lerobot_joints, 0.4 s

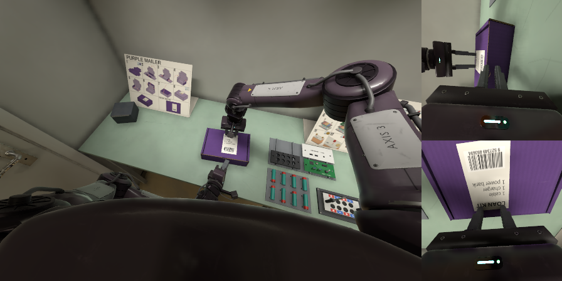R joints 94 8 -127 74 -54 7 -17, 552 -59 81, 11 -1 -99, 8 100 0, 36. L joints 25 23 -109 97 72 -32 -57, 384 -42 64, 88 -34 -33, -34 3 -94, 12. Torso joints 823. Base. Head 6 58. Camera 122 7 699, 52 5 -85, 10 -100 0
{"right_j1.pos": 94.0, "right_j2.pos": 8.1, "right_j3.pos": -126.6, "right_j4.pos": 73.6, "right_j5.pos": -54.2, "right_j6.pos": 7.3, "right_j7.pos": -16.8, "right_grip.pos": 33, "left_j1.pos": 25.4, "left_j2.pos": 23.2, "left_j3.pos": -109.4, "left_j4.pos": 97.5, "left_j5.pos": 71.8, "left_j6.pos": -31.8, "left_j7.pos": -57.0, "left_grip.pos": 11, "t1.pos": 823.2, "forward.pos": 0.0, "left.pos": 0.0, "turn_left.pos": 0.0, "pan.pos": 5.7, "tilt.pos": 58.5}

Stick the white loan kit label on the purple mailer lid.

{"right_j1.pos": 94.4, "right_j2.pos": 10.7, "right_j3.pos": -125.6, "right_j4.pos": 81.7, "right_j5.pos": -54.9, "right_j6.pos": 3.0, "right_j7.pos": -12.8, "right_grip.pos": 33, "left_j1.pos": 24.8, "left_j2.pos": 23.1, "left_j3.pos": -107.8, "left_j4.pos": 94.8, "left_j5.pos": 69.1, "left_j6.pos": -30.6, "left_j7.pos": -54.5, "left_grip.pos": 11, "t1.pos": 822.8, "forward.pos": 0.2, "left.pos": 0.1, "turn_left.pos": 0.0, "pan.pos": 5.6, "tilt.pos": 58.5}
